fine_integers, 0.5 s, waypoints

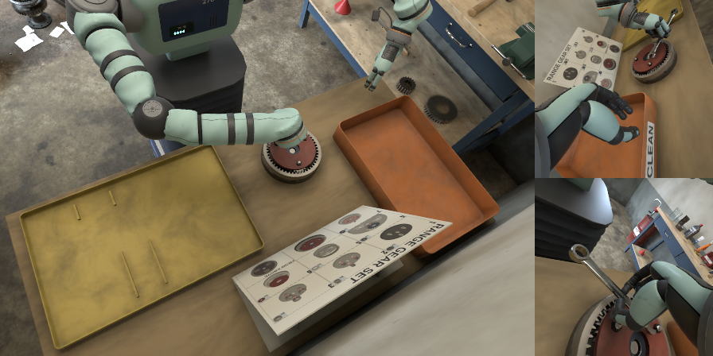R 415 94 69, -5 -7 -100, -77 64 0, 3, tips 15 27 90, 15 48 92, 6 38 52. L 430 387 168, 1 0 -100, -64 77 0, 20, tips 12 -23 104, 20 -55 106, 6 -56 105. Base. Camera 828 -257 890, -32 29 -90, 47 88 12
41452,9388,6856,12982,-27727,628,307,1474,2748,9008,1526,4825,9178,575,3806,5233,43038,38727,16779,-10680,29457,25,2025,1245,-2283,10434,2015,-5546,10563,573,-5589,10505,0,0,0

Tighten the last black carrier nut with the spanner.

41840,10395,6392,13232,-27668,753,0,1485,3529,8534,1637,4146,8794,575,3757,5302,43050,38747,16762,-10679,29457,31,2022,1273,-2360,10435,1993,-5571,10564,571,-5594,10502,2,4,-1
